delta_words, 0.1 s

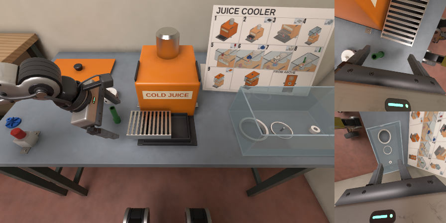R 340 98 252, 0 99 16, -2 -16 99, 40. L -158 371 276, 36 90 24, 10 22 -97, 105. Base. Head 0 51. Camera 445, 0 78 63, 100 0 0

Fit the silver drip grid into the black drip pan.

L right 2 tipnear 2 cw 1 tipright 4
